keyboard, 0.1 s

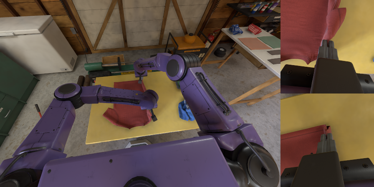R 10 623 551, 4 95 31, 99 -7 10, 2. L 57 597 260, 8 97 22, 99 -10 11, 4. Base. Head -8 58. Camera 688, 0 85 53, 100 0 0

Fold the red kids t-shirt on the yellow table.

R> a5 f1 i1 l1 z2 L> a9 f1 s1 l2 x4
